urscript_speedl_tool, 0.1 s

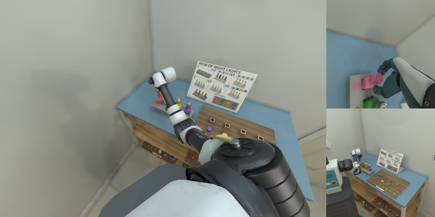R -25 529 622, 1 100 0, -39 0 92, 39, tips 15 20 124, 24 74 125, 6 74 125, -10 40 66, -22 40 59. Base. Head -32 49. Camera 680, 0 76 65, 100 0 0

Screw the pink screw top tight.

speedl(in_tool([0.000, 0.000, 0.000, 0.00, 0.00, -1.88]), a=5)
rq_move(151)
set_thumb([0.000, 0.000, 0.000])
set_index([0.000, 0.000, 0.000])
set_middle([0.000, 0.000, 0.000])
set_ring([0.000, 0.000, 0.000])
set_little([0.000, 0.000, 0.000])
set_base([0.000, 0.000, 0.00])
set_head([0.00, 0.00])
